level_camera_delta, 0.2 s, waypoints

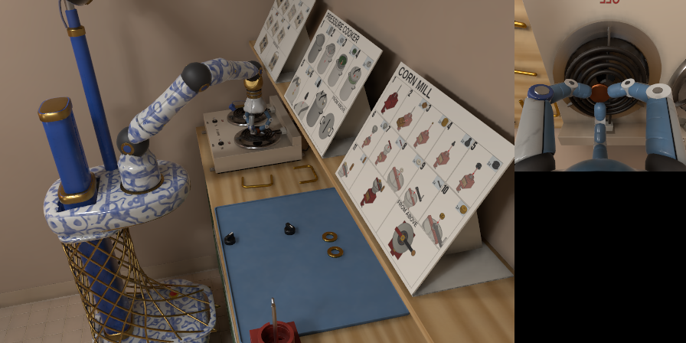R -72 919 1842, -1 100 0, 33 1 94, 25, tips 0 -22 132, 19 9 132, -16 9 132. Base. Camera 1034, -4 52 86, 100 8 0

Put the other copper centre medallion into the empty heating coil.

R500502514501500499485t500503498i496496498m502498499 B500500500
